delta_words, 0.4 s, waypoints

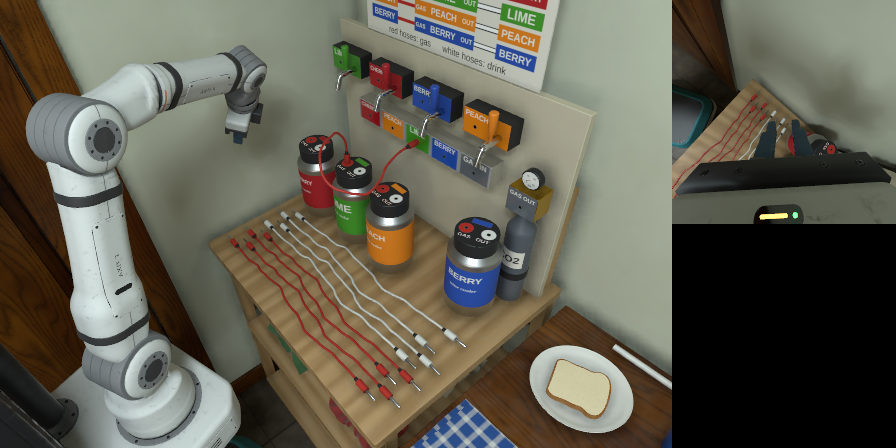R -280 588 980, -30 87 40, 15 -37 92, 22. Base. Camera 966, -6 67 74, 100 9 0

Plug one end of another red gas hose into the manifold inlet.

R left 60 down 103 near 16 tipaway 1 cw 12 tipleft 26 B500500500
